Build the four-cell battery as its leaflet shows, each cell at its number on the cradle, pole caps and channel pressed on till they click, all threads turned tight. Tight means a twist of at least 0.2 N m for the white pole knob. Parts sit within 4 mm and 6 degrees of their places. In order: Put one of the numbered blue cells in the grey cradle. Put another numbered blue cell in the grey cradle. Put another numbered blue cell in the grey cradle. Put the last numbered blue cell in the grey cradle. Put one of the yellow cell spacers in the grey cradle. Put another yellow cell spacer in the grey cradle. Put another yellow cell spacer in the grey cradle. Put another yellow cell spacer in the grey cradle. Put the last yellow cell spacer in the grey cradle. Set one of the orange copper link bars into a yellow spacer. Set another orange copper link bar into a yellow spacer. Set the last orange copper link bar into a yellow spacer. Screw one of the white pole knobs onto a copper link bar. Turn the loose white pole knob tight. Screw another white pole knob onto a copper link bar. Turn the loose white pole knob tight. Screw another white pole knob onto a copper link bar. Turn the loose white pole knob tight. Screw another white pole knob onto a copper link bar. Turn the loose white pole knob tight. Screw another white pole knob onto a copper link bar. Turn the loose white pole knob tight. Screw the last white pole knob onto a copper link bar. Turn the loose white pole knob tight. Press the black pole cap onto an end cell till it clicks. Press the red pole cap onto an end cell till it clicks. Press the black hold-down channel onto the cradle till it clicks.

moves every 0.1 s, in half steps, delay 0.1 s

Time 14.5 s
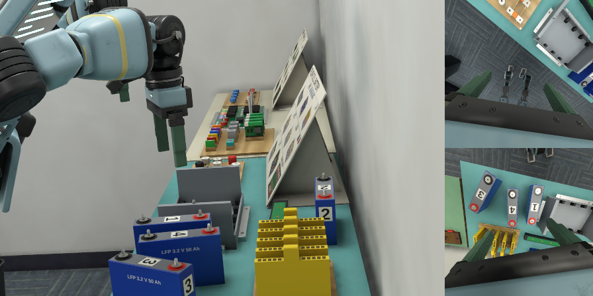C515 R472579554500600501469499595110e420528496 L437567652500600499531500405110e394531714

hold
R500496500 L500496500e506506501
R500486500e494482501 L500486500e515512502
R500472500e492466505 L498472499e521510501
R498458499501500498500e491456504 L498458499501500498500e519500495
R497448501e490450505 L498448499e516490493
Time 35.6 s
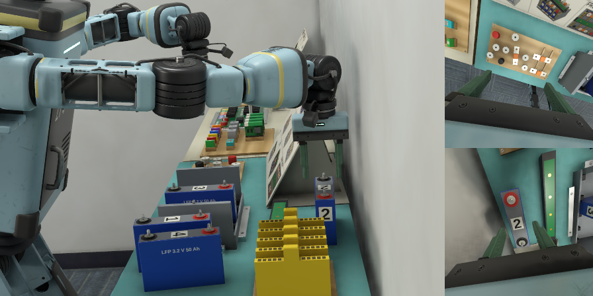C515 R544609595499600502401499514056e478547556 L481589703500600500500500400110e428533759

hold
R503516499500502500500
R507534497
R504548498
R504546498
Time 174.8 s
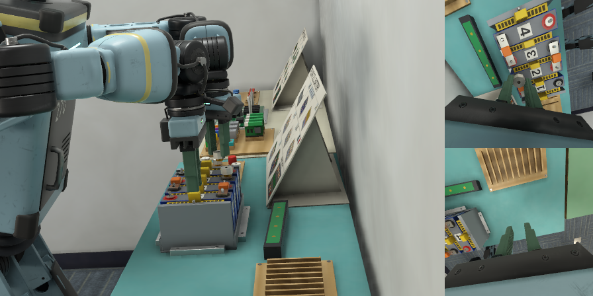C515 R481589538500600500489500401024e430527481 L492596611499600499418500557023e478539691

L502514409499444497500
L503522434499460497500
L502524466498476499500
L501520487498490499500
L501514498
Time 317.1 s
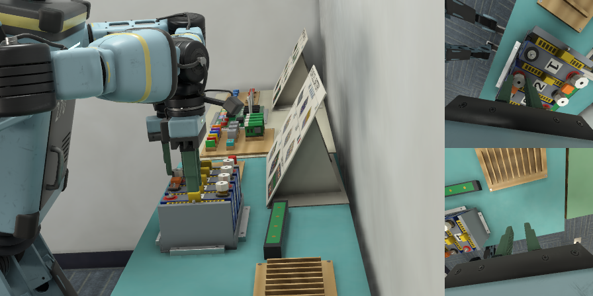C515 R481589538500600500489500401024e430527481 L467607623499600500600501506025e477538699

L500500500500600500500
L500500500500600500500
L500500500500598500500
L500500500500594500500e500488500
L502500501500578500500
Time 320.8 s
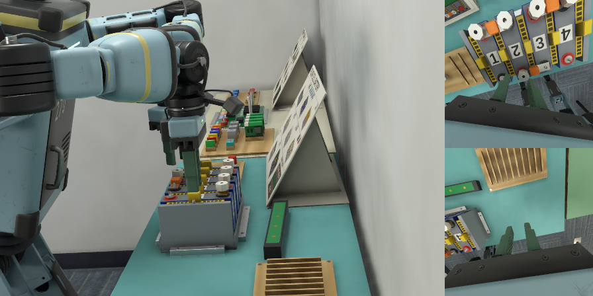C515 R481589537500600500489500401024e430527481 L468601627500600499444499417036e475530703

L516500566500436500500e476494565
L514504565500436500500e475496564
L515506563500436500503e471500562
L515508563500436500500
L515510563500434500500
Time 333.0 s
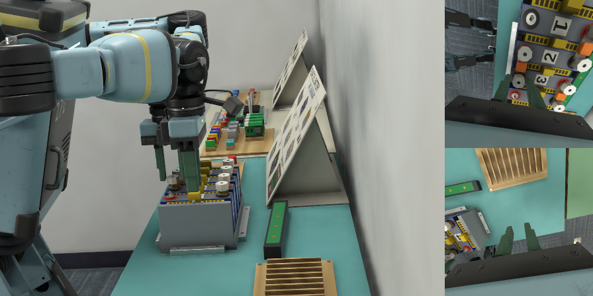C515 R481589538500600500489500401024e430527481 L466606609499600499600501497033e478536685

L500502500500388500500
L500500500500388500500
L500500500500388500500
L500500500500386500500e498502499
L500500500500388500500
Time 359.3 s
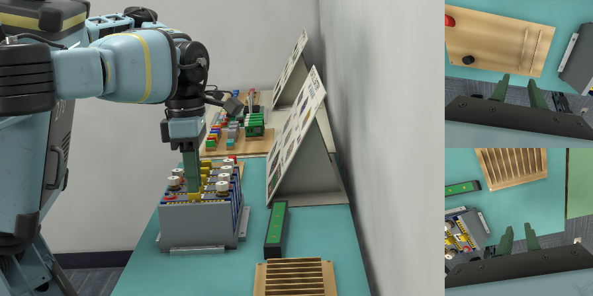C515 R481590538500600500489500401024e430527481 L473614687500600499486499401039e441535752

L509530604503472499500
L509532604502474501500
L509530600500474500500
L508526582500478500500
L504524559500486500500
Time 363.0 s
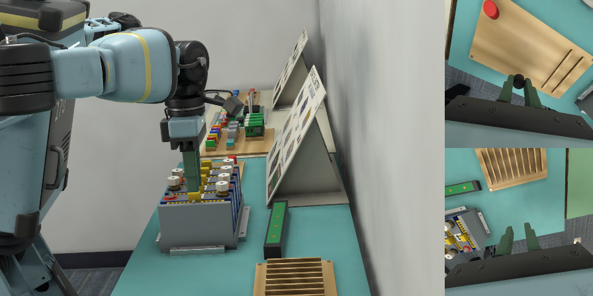C515 R481589538500600500489500401024e430527481 L474621702501600500516500401022e429538759

L490462398e578482454
L491462400
L492462399
L492462399
L491464400
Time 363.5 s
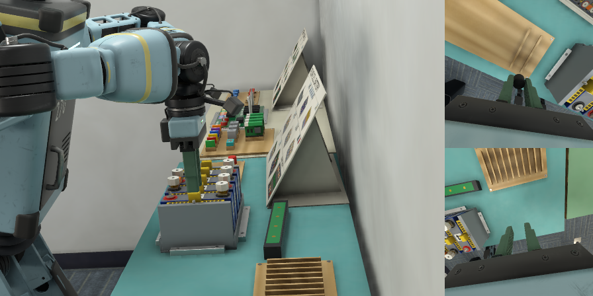C515 R481589538500600500489500401024e430527481 L472610675500600500516500401022e449535746

L492462399e569478418
L492464399e564476411
L492470399e558482406
L492482410
L494498433
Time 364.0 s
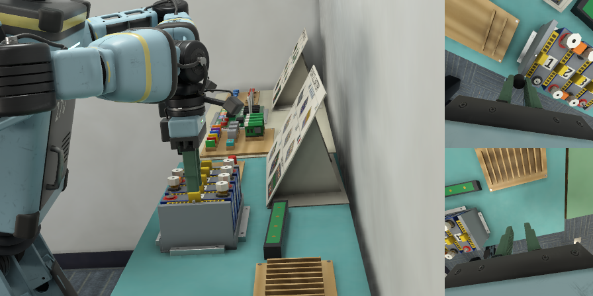C515 R481589538500600500489500401024e430527481 L469601647500600500516500401022e467530723

L497510458
L497514482
L499514494
L500510500
L502506501
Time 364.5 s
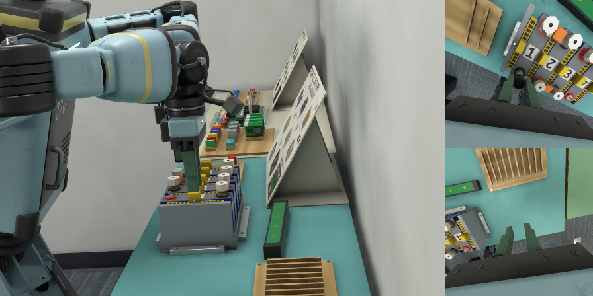C515 R481589538500600500489500401024e430527481 L468603637500600499516499401022e472532713

L500504500
hold
hold
hold
hold
L502512501
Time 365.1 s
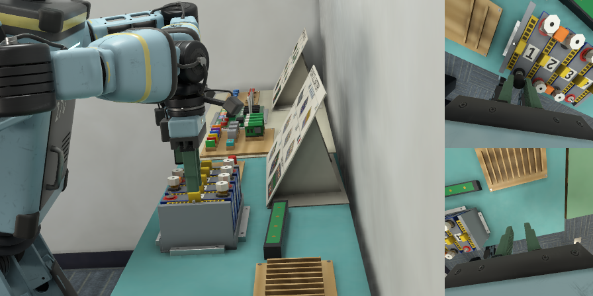C515 R481589538500600500489500401024e430527481 L468604637500600499516499401022e473532713

L503522499
L503522499
L500518500
L500516500
L500516500
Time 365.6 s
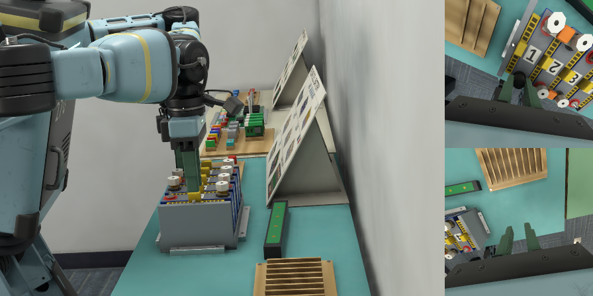C515 R481589538500600500489500401024e430527481 L469608637500600499516499401022e473535713

L500516500
L500520500
L500520500502500501500
hold
hold
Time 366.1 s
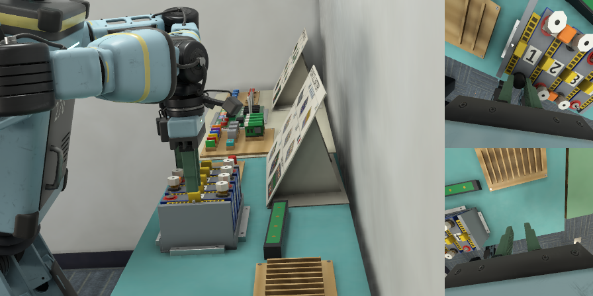C515 R481590538500600500489500401024e430527481 L469609637500600500516500401023e473536712

hold
L500510500
L500506500500500500514
L500504500
hold
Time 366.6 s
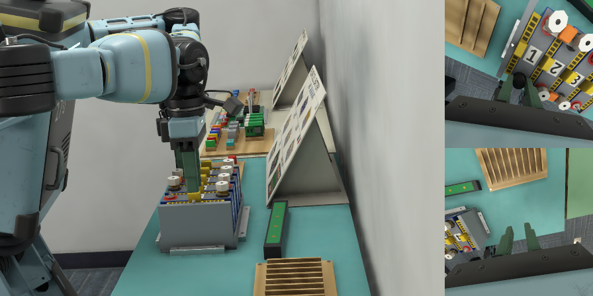C515 R481590538500600500489500401024e430527481 L469610637500600500516500401032e473536712

hold
L499494502
L501474503
L504450509e492464514
L513442536e479458541
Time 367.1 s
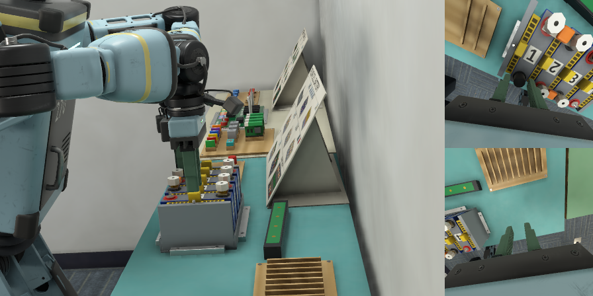C515 R481589538500600500489500401024e430527481 L469606637500600500516500401036e473535713

L523450570e464468570
L528478592e452488593
L533500603e443502592
L535520604e440512585
L535528604e439516575
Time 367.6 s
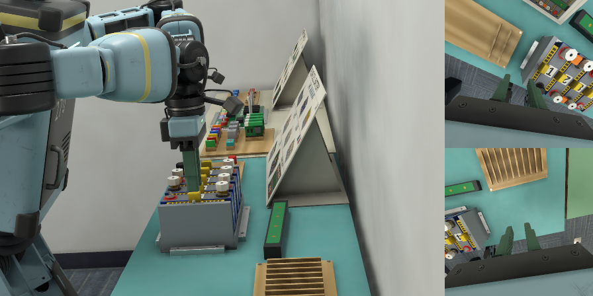C515 R481589538500600500489500401024e430527481 L476599658500600499516499401036e462529731

L531534602e440518567
L532534600500500500500e441516558
L534534601
L534534601
L534534601
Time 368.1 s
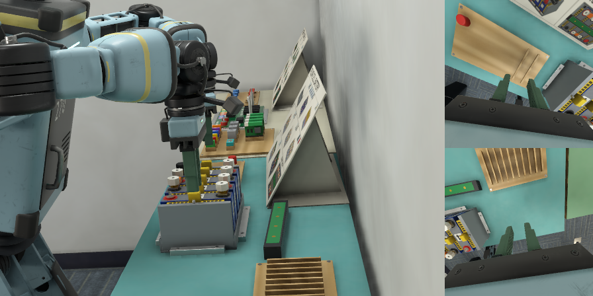C515 R481589538500600500489500401024e430527481 L485608686500600499515499401036e446533748

L532534600
L534534601
L532534600
L532532600500500500500e478504512
L532532597
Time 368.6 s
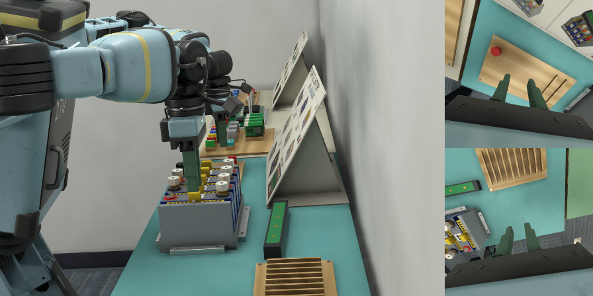C515 R481589538500600500489500401024e430527481 L494617713500600499516499401036e435537756

L526534580
L518534555
L510528530
L504520512
L502512501
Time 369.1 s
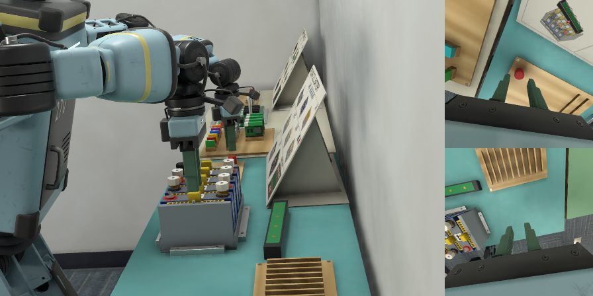C515 R481589538500600500489500401024e430527481 L499625729500600499515499401036e433540757

L501508498
L500506500
L500504500
hold
hold
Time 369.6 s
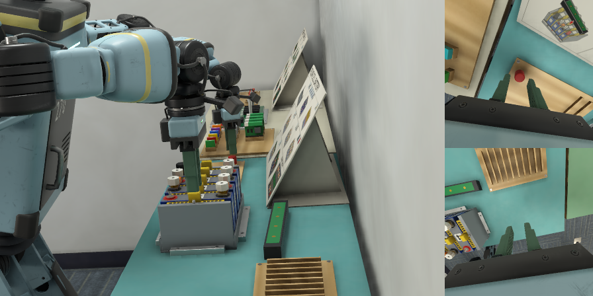C515 R481589538500600500489500401024e430527481 L499627729500600499516499401036e434540756

hold
L499518497500502500500
L499532497
L499532497
L500520500
L500512500
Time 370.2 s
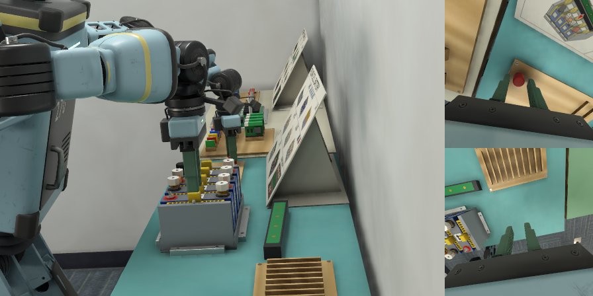C515 R481589538500600500489500401024e430527481 L499633729500600499515499401036e435542756

hold
L500502500
L500502500500500500478
hold
hold
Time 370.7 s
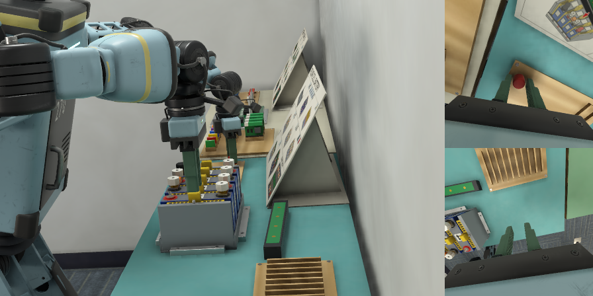C515 R481589538500600500489500401024e430527481 L499634729500600499515499401024e435543755

hold
L499496497
L496476491
L495456478500500500490
L488450448e499478502
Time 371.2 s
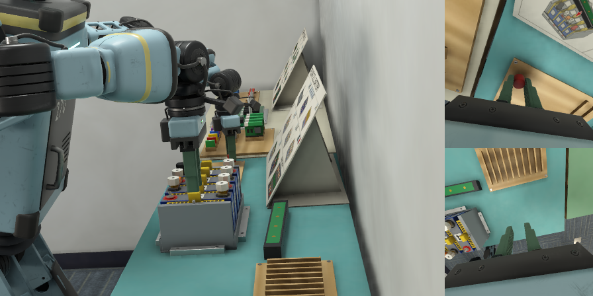C515 R481589538500600500489500401024e430527481 L499630727500600499515499401022e435542756

L479456416e510480495
L475460400e521484489
L474462397
L471462398
L473460399
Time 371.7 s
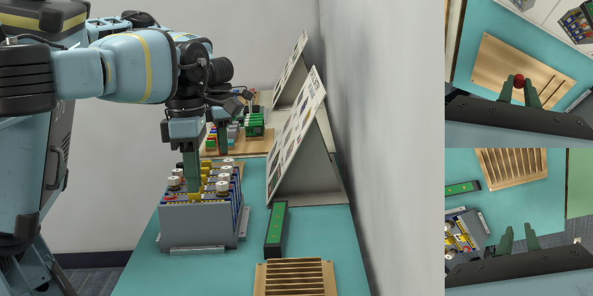C515 R481590538500600500489500401024e430527481 L493619704500600500515500401022e438538754

L473462399
L474462397e550482460
L474462397
L476462398
L473464399
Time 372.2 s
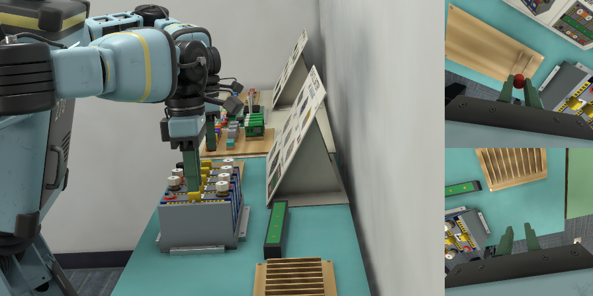C515 R481589538500600500489500401024e430527481 L485608676500600499515499401022e450534745

L473466399
L472470396e558482425
L473476394e557482415
L473484394e552488408
L473490392
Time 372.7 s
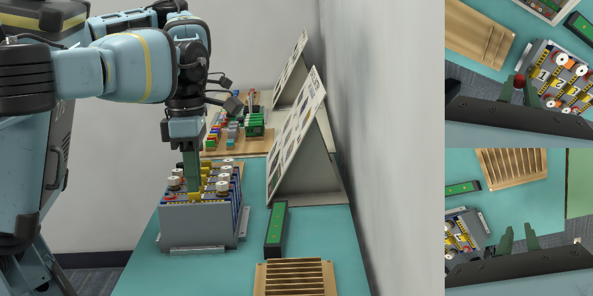C515 R481589538500600500489500401024e430527481 L478600648500600500515500401022e466530726

L473494392
L472498393
L472498393
L472498393
L472498393e512500390
